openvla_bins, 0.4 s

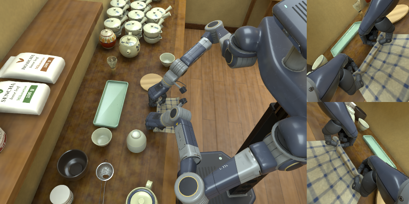R 16 18 1199, -3 63 77, -91 30 -28, 1, tips 19 32 106, 19 52 108, 6 44 67, -10 41 60, -22 40 54. L 8 120 1120, -3 59 80, 87 41 -27, 0, tips 19 -32 105, 19 -51 107, 6 -44 67, -10 -42 60, -22 -41 54. Base. Camera 952, 3 -61 -79

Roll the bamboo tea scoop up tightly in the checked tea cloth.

123 109 104 128 128 128 1 128 128 128 128 128 128 128 128 130 128 127 130 128 127 130 123 108 104 128 128 128 1 128 128 128 128 128 128 128 129 130 128 129 130 129 129 129 128 128 128
